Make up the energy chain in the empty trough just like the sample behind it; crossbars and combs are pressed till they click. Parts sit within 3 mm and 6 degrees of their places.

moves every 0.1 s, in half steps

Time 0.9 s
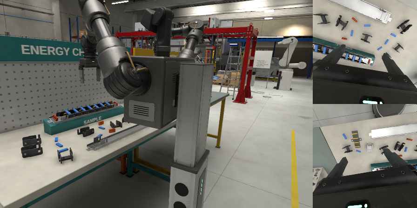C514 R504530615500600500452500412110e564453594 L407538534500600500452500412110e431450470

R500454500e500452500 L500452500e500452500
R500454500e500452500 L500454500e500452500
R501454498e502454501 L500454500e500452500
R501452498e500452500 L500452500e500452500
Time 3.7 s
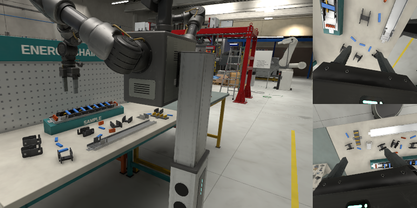C514 R504512615500600500452500412110e564434595 L387552508500600500587500451076e396452453

L471546463500422500500
L471546463500422500500e469536474
L470548462500422500500
L470546462500422500500
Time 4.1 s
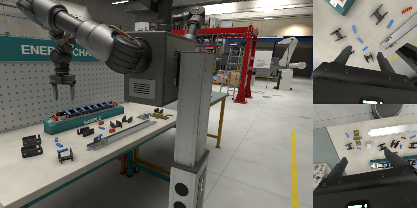C514 R504512615500600500452500412110e564434595 L382560502500600501600500493076e390460447

R500500500 L471546463500422500500
L470546462500420500500
L469548464499422502500
L470546465499422502500
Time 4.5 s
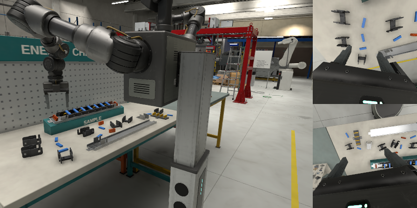C514 R504512615500600500452500412110e564434595 L377569495500600501590500544076e384469441

L471548463500422500500
L471548463500422500500
L468548461500422500500e483542470
L469550459500422500500e485544472
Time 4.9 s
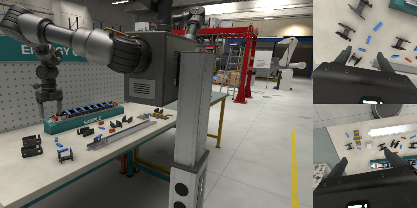C514 R504512615500600500452500412110e564434595 L370579487500600500551500586076e380478435

L467550458500422500500e485544467
L467552458500422500500e486546465
L465552459500422500500
L466556457500422500500
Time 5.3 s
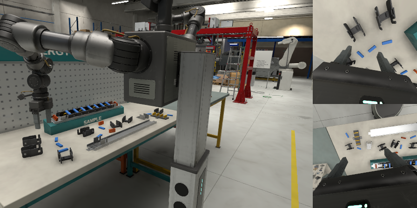C514 R504512615500600500452500412110e564434595 L364589479500600500501500600076e378486429

L465558454500422500500
L465560454500424500500
L466556457500432500500
L471552463500442500500
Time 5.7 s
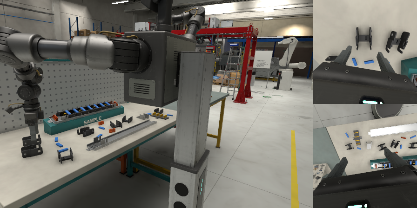C514 R504512615500600500452500412110e564434595 L358600471501600500455500589076e376497423

L479542473499456502500
L487532483499468502500
L493518493
hold
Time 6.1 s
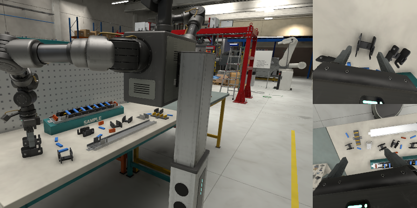C514 R504512615500600500452500412110e564434595 L355606467500600500439500579076e376503421

hold
L500498500500500500500
hold
L502510501
L504530505
L504544505
